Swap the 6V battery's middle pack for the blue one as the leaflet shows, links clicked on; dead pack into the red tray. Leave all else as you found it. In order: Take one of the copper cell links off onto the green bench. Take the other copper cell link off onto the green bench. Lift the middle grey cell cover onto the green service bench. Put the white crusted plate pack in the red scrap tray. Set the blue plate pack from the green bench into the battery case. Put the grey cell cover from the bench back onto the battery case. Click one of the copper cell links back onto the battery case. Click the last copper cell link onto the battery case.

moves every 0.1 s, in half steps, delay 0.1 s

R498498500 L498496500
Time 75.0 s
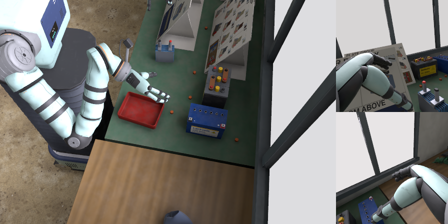C561 R496699386573561531541498409081t513490603i518589604m503590605e427732356 L492734515525568431410542508081t513510603i518411604m503411605e394740562

B499497495
B498491483
L496496494 B496483467
R494498488 B494475453
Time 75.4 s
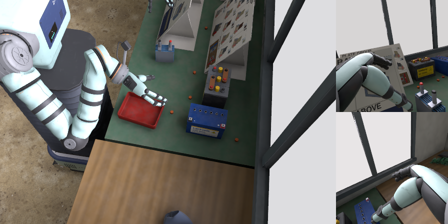C561 R491699377574561527536498407081t513490603i518589604m503590605e420732350 L494734506521567429410542513081t513510603i518411604m503411605e398740557

B492469442
B491465436
B491465434
B492467437
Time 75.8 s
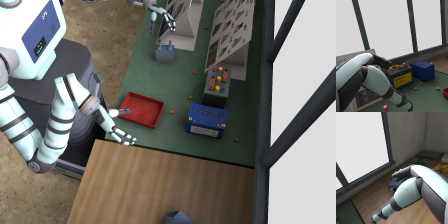C561 R467700342578561513517498402081t513490603i518589604m503590605e393732331 L495733468508568427414542530081t513510603i518411604m503411605e411740539

B493470445
B494476456
B496485471
B498493487
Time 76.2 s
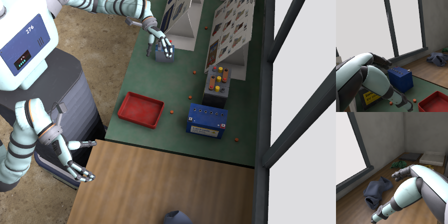C561 R447699320580561502504498400081t513490603i518589604m503590605e372732320 L491733442498568427419542541081t513510603i518411604m503411605e419740524

hold
hold
hold
hold
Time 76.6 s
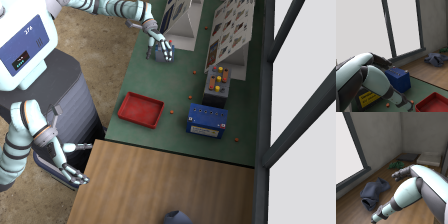C561 R447699321579561501503498400081t513490603i518589604m503590605e372732320 L492734442497568426419542542081t513510603i518411604m503411605e419740523

hold
hold
hold
hold
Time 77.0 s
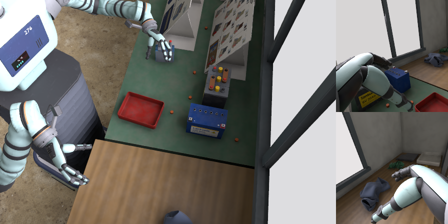C561 R446699321579561501503498400081t513490603i518589604m503590605e372732320 L492734442497568427419542542081t513510603i518411604m503411605e419740523

E501500
E517504
E545510
E576517
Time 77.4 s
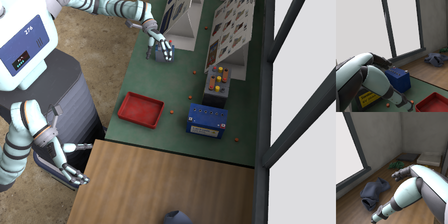C561 R447699321579561501503498400081t513490603i518589604m503590605e372732320 L492734442497568426419542542081t513510603i518411604m503411605e419740523

E594521
E591520
E566514
hold
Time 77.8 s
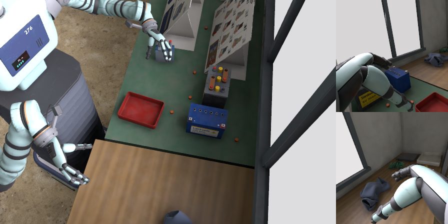C561 R447699321579561501503498400081t513490603i518589604m503590605e372732320 L492734442497568426419542542081t513510603i518411604m503411605e419740523

hold
hold
hold
hold
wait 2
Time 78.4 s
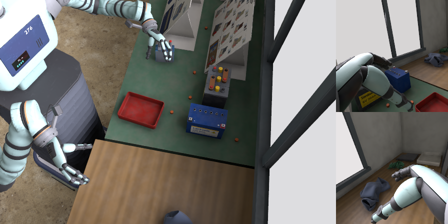C561 R447699321579561501503498400081t513490603i518589604m503590605e372732320 L492734442497568426419542542081t513510603i518411604m503411605e419740523

Lm500501500
Li498500500m500516499
Li496500500m500537488
Li496500500m501546468
Li497500500m502535463
Lm501515474
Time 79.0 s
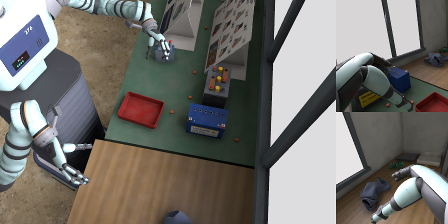C561 R447699321579561501503498400081t513490603i518589604m503590605e372732320 L492734442497568426419542542065t513510603i514411604m504455584e419740523

hold
Lm500501495
Lm500500496
L506498499502498500500t500494501i500505501
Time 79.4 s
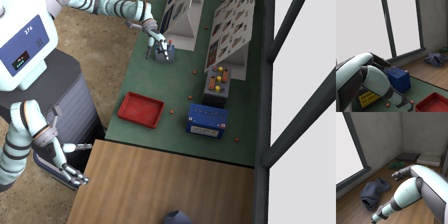C561 R447699321579561501503498400081t513490603i518589604m503590605e372732320 L492734442497568426419542542061t513511603i513411604m505463565e419740523

L519498495506496501500t500491500i500510498
L536500489512492502500t500488495i500512493
L555502484518488501500t500487488i500513486
L572504479528482502500t500489487i500511489e578488469
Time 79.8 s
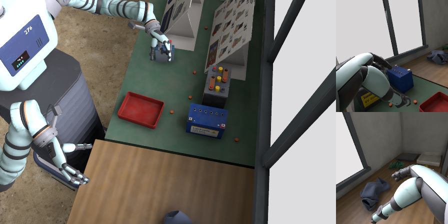C561 R447699321579561501503498400081t513490603i518589604m503590605e372732320 L498735440500572431417538541042t513499602i513425600m505463563e427739521

L585506475540476506500t500491491i500503494e598480454
L593506472547472507500t500496496i500503499e612466442
L600504471551470508500t500497499e616454431
L600504471551472510500i501505499m500500499e610448416
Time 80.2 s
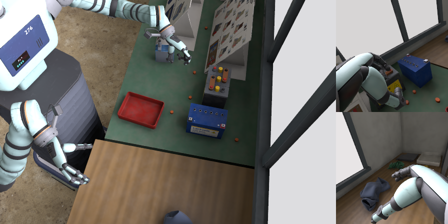C561 R447699321579561501503498400081t513490603i518589604m503590605e372732320 L519738435505590457409522535028t513488591i513432592m505463563e451732509

L600504471551476510500i500501500e600444400
L591502474545480509500
L576502479533486507500
L557502484521492505500m500500501
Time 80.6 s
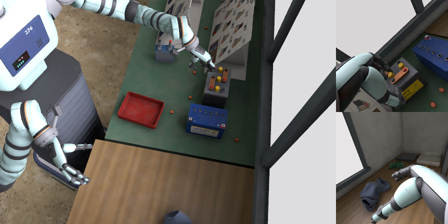C561 R447699321579561501503498400081t513490603i518589604m503590605e371732320 L540740430502600491403504524026t513487591i513434592m505463562e468720488

L540500488514494502500
L521498493
L504496499502500498500
L498496500
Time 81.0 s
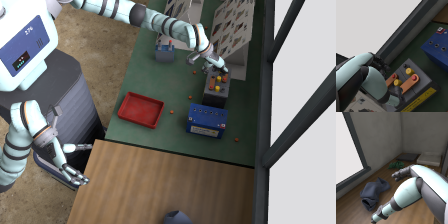C561 R447699321579561501503498400081t513490603i518589604m503590605e371731320 L548741428499600500402500520026t513487591i513434592m505463563e472716482

hold
hold
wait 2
L496494499
hold
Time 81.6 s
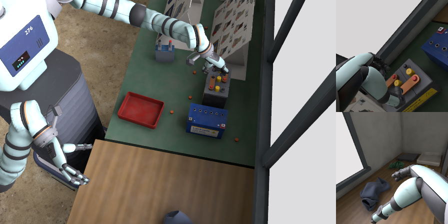C561 R447699321579561501503498400081t513490603i518589604m503590605e371732320 L548741428500600500402500521026t513487591i513434592m505463563e472716481

hold
L496498499i500501500
L498510502t500498500
L498524502t501495499i501505499m500500499
L498542502t500499500i500502500
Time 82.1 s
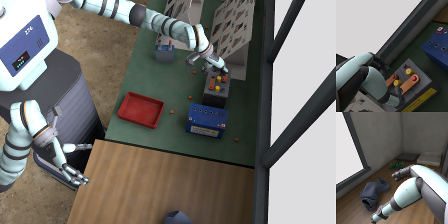C561 R447699321579561501503498400081t513490603i518589604m503590605e371732320 L548743428500600500402500521025t513486591i513435592m505463563e471717482

L498554502t500498499i500503499
L498550502t500492498i501508497m500500498
L498540502t500499500i500501500m500500501
L496530501t501496500i501505500m500500499
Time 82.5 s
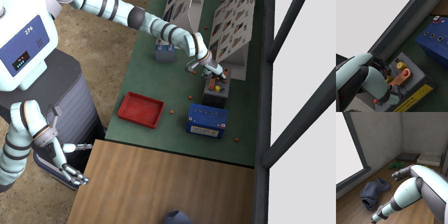C561 R447699321579561501503498400081t513490603i518589604m503590605e371732320 L548754428500600500402500521015t513480589i514442590m505463561e469721481

L496522499t500503501i499496502m500500501
L498510500
hold
hold
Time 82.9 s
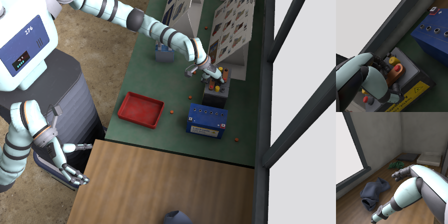C561 R447699321579561501503498400081t513490603i518589604m503590605e371732320 L548758428500600500402500521019t513482590i514439591m505463562e468722481

Lt501498500i501503500
Lt501495500i501505500
hold
Li500505500
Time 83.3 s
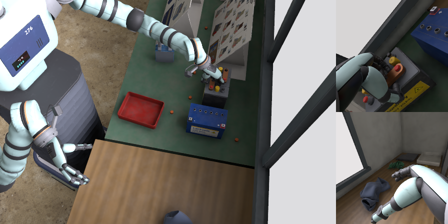C561 R447699321579561501503498400081t513490603i518589604m503590605e371732320 L548758428500600500402500521014t514479590i515443592m505463562e468722481

Lt500498500i500505500
Li500505500
Lt500498500i500499500
Lt500497500
Lt500497500
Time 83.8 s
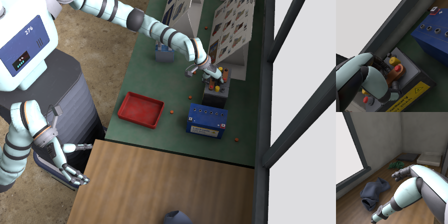C561 R447699321579561501503498400081t513490603i518589604m503590605e371732320 L548758428500600500402500521010t514476590i514445592m505463562e468722481

Lt500497500
Lt500499500
Lt501496498i501507497m500500499
Lt501490495i502513494m500500497
Lt502485492i503516491
Li503514493m500500497
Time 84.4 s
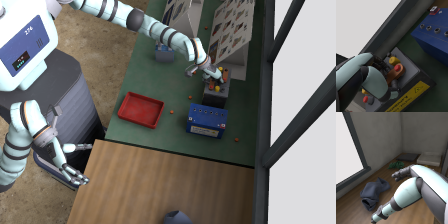C561 R447699321579561501503498400081t513490603i518589604m503590605e371732320 L548759428500600500402500521006t515473590i515446591m505463560e468722481

L496490501i503514493m500500497
L496486499
L498484500i501515492m501500497
L496480497t501486492
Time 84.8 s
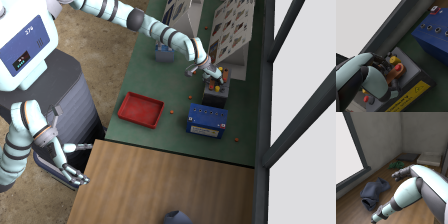C561 R447699321579561501503498400081t513490603i518589604m503590605e371732320 L548758429500600500402500520006t516473590i518446591m505463557e468722482

L496478497
L496484497t501485492m500500498
L496488499
L498486500
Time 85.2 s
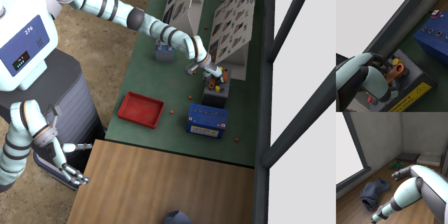C561 R447699321579561501503498400081t513490603i518589604m503590605e371732320 L548755428500600500402500521005t515473590i519447591m506463554e469721482

L498480500m500499499
L498472500
L498466500
L498462500
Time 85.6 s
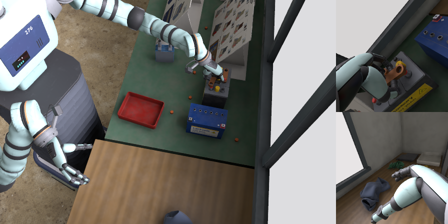C561 R447699321579561501503498400081t513490603i518589604m503590605e371732320 L548751428500600500402500521005t513472590i519447591m506462553e470720482

L496474501
Lt505486492
hold
hold
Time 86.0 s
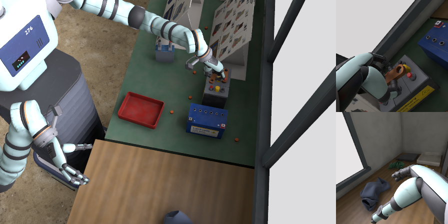C561 R447699321579561501503498400081t513490603i518589604m503590605e371732320 L548747428500600500402500521006t514472590i519447591m506462553e470719482

L486492500t503488494i498513493
L467490501500496500500t503490495i498511494
L445502504500490500500t502491496i499510495
L424518505500486500500t501492497i501508497
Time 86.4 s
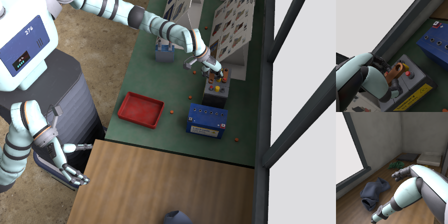C561 R447699321579561501503498400081t513490603i518589604m503590605e371732320 L543747428500600500402500518006t517473590i515447591m506462553e468722485

L406538504502480500500i501507497
L394556504502472502500t500493497
L394572502500468502500e438564509
L400584503500468500500i501507497
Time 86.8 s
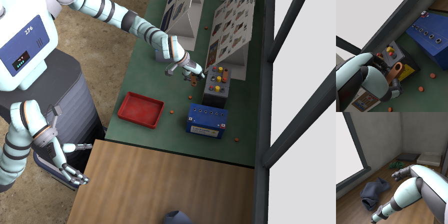C561 R447699321579561501503498400081t513490603i518589604m503590605e371732320 L522757430500600500400500501007t517473590i515446592m506462553e455736489

L417590501500472502500
L437592500500476502500i501506497
L461580502502484500500
L482562501502490500500t499494498e486510500
